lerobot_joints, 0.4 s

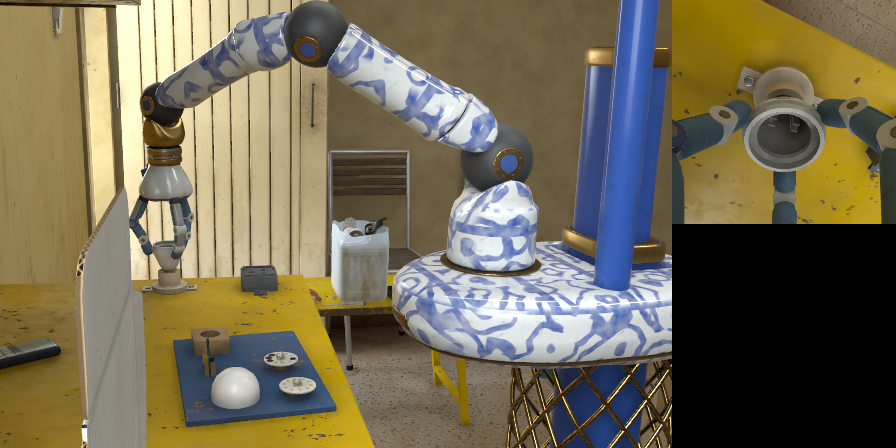R joints 7 52 -39 76 33 64 144, 549 -274 80, -1 0 -100, -97 22 1, 51, tips 0 -34 147, 30 17 147, -28 17 147. Torso joints 554. Base. Camera 640 1083 433, -28 -93 -23, -96 28 1
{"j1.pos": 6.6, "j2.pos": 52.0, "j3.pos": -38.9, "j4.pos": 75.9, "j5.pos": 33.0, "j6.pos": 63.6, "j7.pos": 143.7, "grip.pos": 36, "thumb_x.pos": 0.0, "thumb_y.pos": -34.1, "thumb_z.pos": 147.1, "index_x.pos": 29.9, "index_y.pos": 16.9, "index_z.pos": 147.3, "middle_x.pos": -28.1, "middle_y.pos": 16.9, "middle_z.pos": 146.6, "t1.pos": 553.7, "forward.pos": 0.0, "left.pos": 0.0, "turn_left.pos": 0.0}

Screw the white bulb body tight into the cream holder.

{"j1.pos": 6.6, "j2.pos": 51.8, "j3.pos": -38.8, "j4.pos": 76.0, "j5.pos": 32.9, "j6.pos": 63.7, "j7.pos": 143.5, "grip.pos": 41, "thumb_x.pos": 0.0, "thumb_y.pos": -37.4, "thumb_z.pos": 146.8, "index_x.pos": 32.9, "index_y.pos": 18.7, "index_z.pos": 146.9, "middle_x.pos": -31.3, "middle_y.pos": 18.4, "middle_z.pos": 146.8, "t1.pos": 553.8, "forward.pos": 0.0, "left.pos": 0.0, "turn_left.pos": 0.0}
